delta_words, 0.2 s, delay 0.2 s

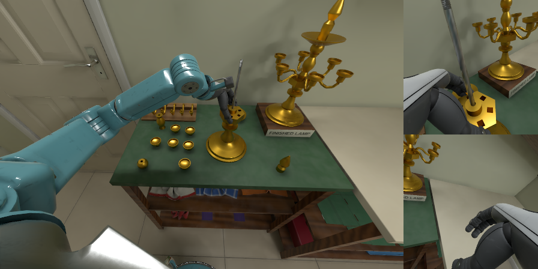R 452 194 100, -9 99 10, 76 0 65, 52, tips 15 13 124, 24 80 125, 6 80 125. L 101 311 404, 49 87 -12, -27 2 -96, 66, tips 15 -7 125, 22 -88 126, 5 -87 125. Base. Camera 489, 0 72 69, 100 0 0

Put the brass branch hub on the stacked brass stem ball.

R right 0 close 1t500500500i500500500m500500500 L right 0 tipaway 0 open 6t501504500i500496500m500497500 B500500500
